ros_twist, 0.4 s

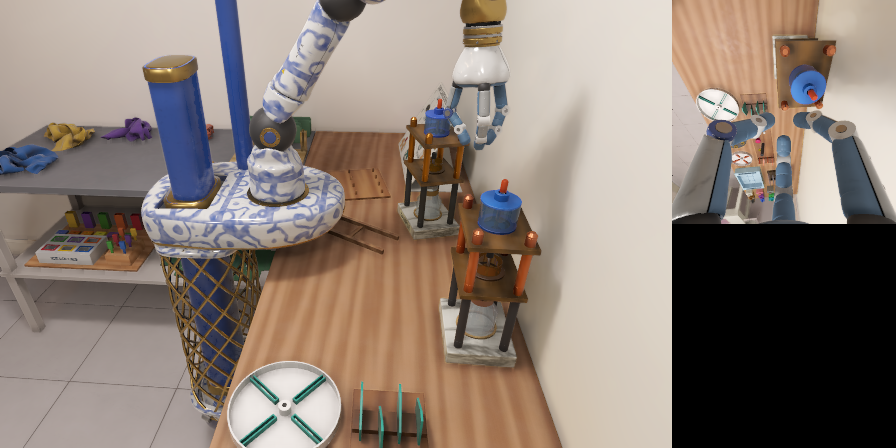R 475 -283 464, 8 -13 -99, 84 -53 14, 25, tips 0 -20 146, 18 11 147, -18 10 147. Base. Camera 287 -1049 762, -6 85 -53, 100 7 -1

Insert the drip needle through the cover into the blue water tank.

finished: true
